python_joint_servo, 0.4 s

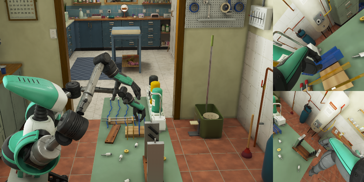R joints 152 33 -89 82 -80 100 -130, 484 -115 453, 0 0 -100, 100 0 0, 96, tips 15 -12 123, 21 106 124, 4 106 125, -13 107 122, -28 104 102. L joints 116 58 -104 84 87 -53 17, 651 303 104, 1 0 -100, -98 21 -1, 1, tips 15 -38 124, 24 -54 125, 7 -54 126, -10 -40 61, -21 -40 55. Torso joints 188. Base. Camera 252 -1363 984, 21 91 -37, 97 -23 -1
right.servo_j([2.645, 0.583, -1.552, 1.435, -1.395, 1.742, -2.273])
right.gripper.move(0.096)
right.move_thumb(0.015, -0.012, 0.123)
right.move_index(0.021, 0.106, 0.124)
right.move_middle(0.004, 0.106, 0.125)
right.move_ring(-0.013, 0.107, 0.122)
right.move_little(-0.028, 0.104, 0.102)
left.servo_j([2.018, 1.011, -1.810, 1.471, 1.524, -0.928, 0.292])
left.gripper.move(0.001)
left.move_thumb(0.015, -0.038, 0.124)
left.move_index(0.024, -0.054, 0.125)
left.move_middle(0.007, -0.054, 0.126)
left.move_ring(-0.010, -0.040, 0.061)
left.move_little(-0.021, -0.040, 0.055)
torso.move(0.188)
base.move(0.000, 0.000, 0.000)

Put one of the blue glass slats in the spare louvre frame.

right.servo_j([2.644, 0.584, -1.553, 1.437, -1.396, 1.741, -2.273])
left.servo_j([2.134, 1.031, -1.812, 1.653, 1.417, -0.948, 0.502])
left.gripper.move(0.000)
left.move_thumb(0.017, -0.055, 0.118)
left.move_index(0.022, -0.046, 0.122)
left.move_middle(0.006, -0.045, 0.122)
left.move_ring(-0.010, -0.041, 0.057)
left.move_little(-0.021, -0.041, 0.052)
